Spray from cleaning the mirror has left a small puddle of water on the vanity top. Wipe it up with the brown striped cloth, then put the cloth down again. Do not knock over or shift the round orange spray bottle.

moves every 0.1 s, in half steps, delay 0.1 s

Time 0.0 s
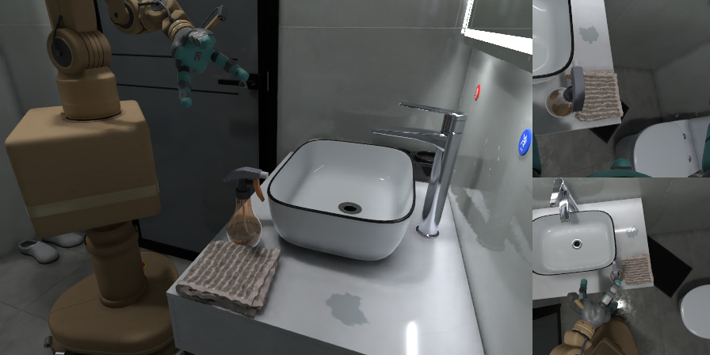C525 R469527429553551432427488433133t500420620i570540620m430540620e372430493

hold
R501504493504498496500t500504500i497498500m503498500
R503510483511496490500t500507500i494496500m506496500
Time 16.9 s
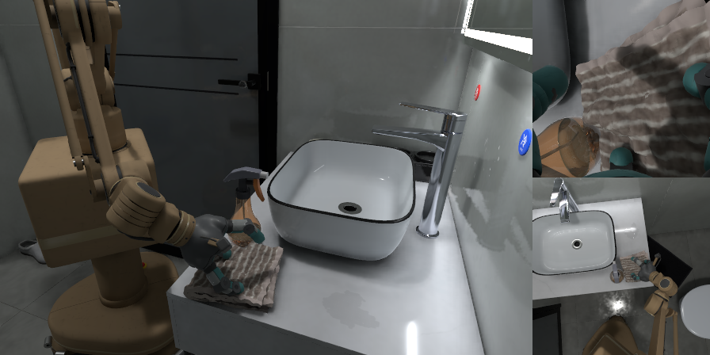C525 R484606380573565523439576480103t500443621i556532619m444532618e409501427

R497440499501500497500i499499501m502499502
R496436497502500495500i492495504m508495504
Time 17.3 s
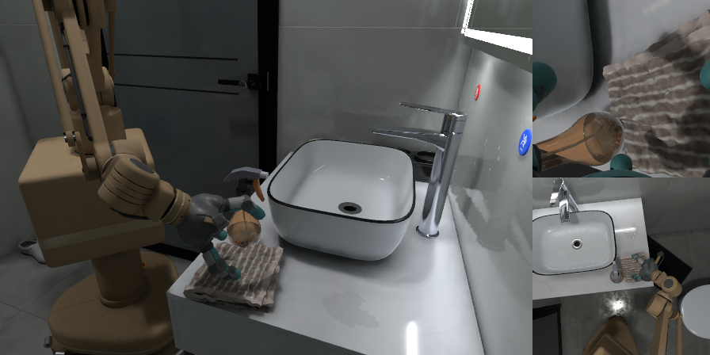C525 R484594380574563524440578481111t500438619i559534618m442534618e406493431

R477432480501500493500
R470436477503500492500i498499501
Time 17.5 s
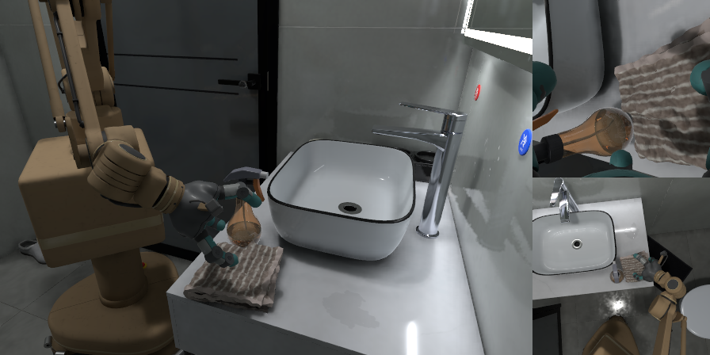C525 R482587378575562524441579481106t500438619i555532619m445532620e404489433

R468446476
R469458475502500495500
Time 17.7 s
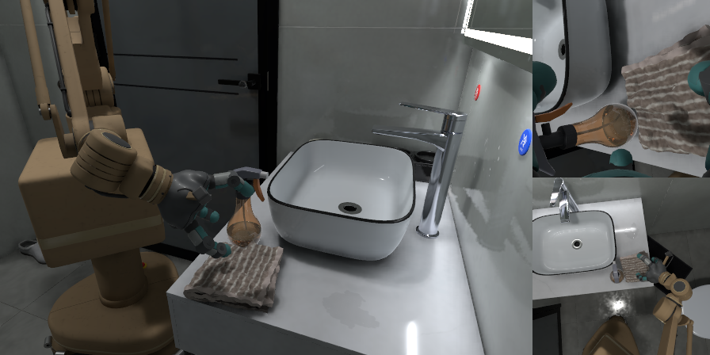C525 R479580376577559525443580482104t500438619i555532619m446531620e401486434

R476472479
R481480485501500497500
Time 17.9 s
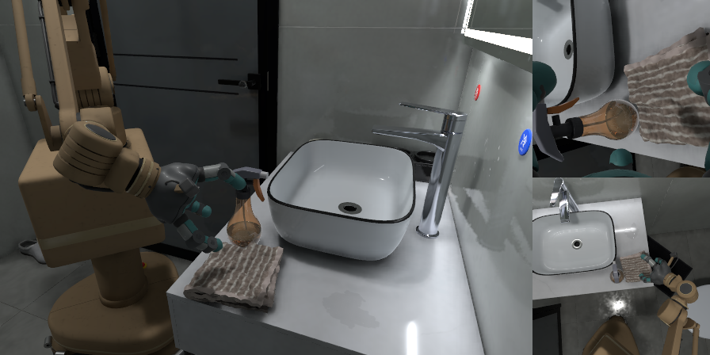C525 R476577373577558525445581482104t500438619i554531620m446531620e398484435

R489490492
hold
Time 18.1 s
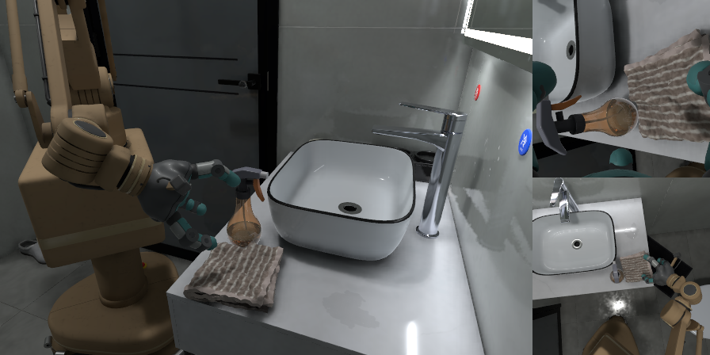C525 R474575372578558525445582482104t500438619i554531620m446531620e397484435

hold
hold
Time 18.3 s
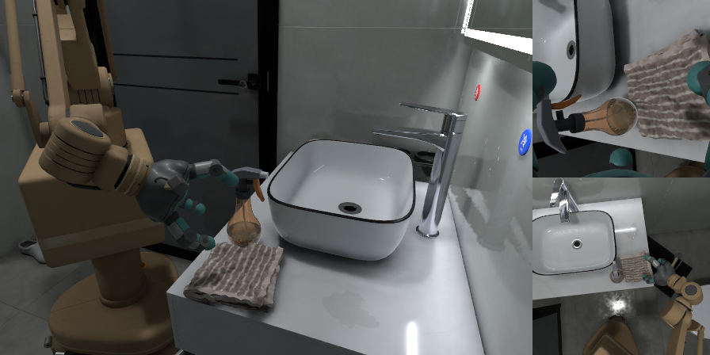C525 R474575372578558525445582482104t500438619i554531620m446531620e396484435

hold
hold
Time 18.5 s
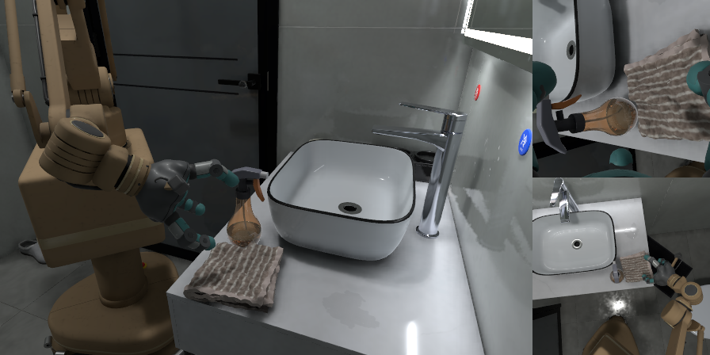C525 R474575372578558525445582482104t500438619i554531620m446531620e396484435

hold
hold
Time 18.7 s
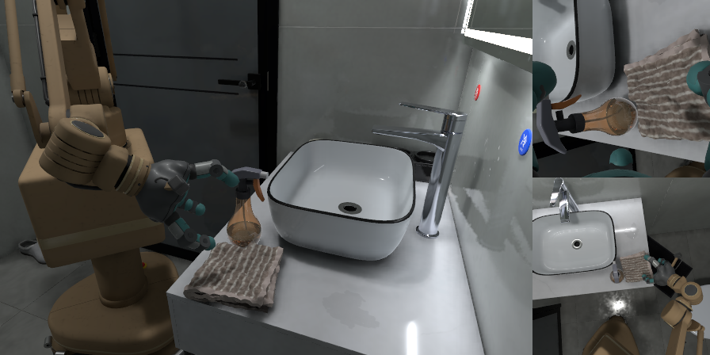C525 R474575372578558525445582482104t500438619i554531620m446531620e396484435

hold
hold
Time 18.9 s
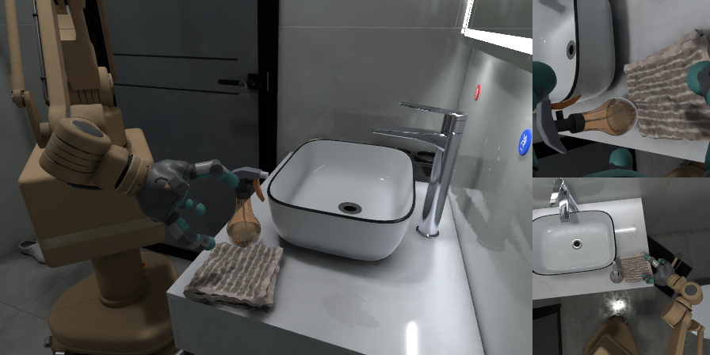C525 R474575372578558525445582482104t500438619i554531620m446531620e396484435

hold
hold
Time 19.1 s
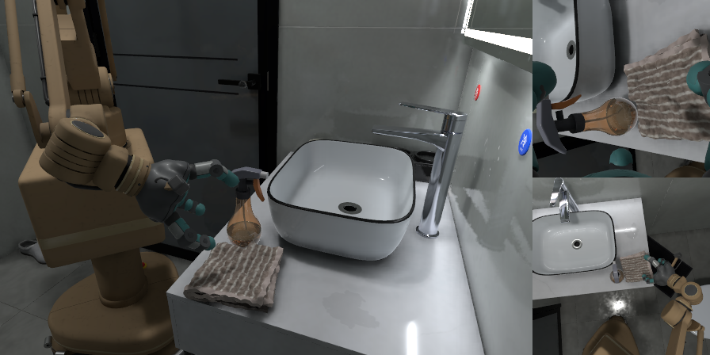C525 R474575372578558525445582482104t500438619i554531620m446531620e396484435

hold
hold
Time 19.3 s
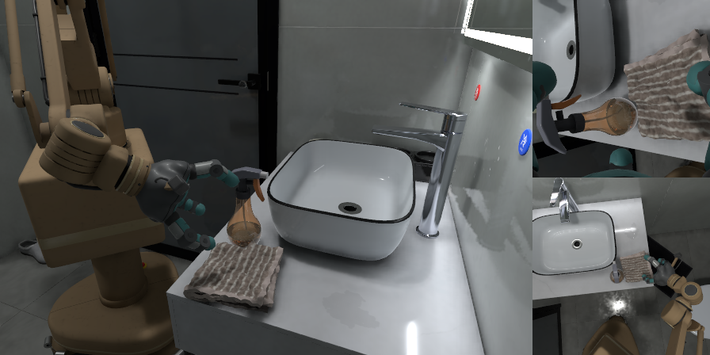C525 R474575372578558525445582482104t500438619i554531620m446531620e396484435

hold
hold
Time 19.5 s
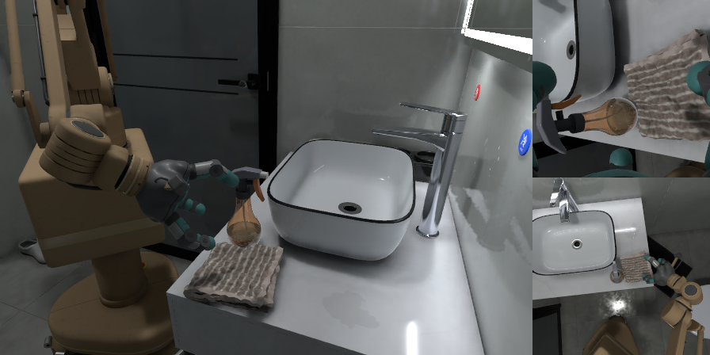C525 R474575372578558525445582482104t500438619i554531620m446531620e396484435

done
